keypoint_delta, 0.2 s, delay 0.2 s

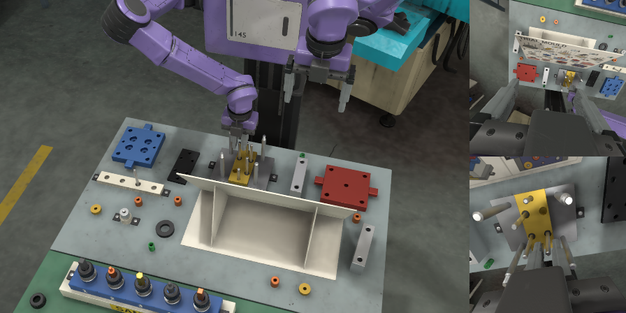R 15 1056 937, 0 100 0, -97 0 26, 17. L 157 641 686, 0 100 0, -97 0 26, 94. Base. Camera 1975, 0 77 64, 100 0 0

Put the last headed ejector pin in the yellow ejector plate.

R500492500 L500500500500500500500500500 B500500500
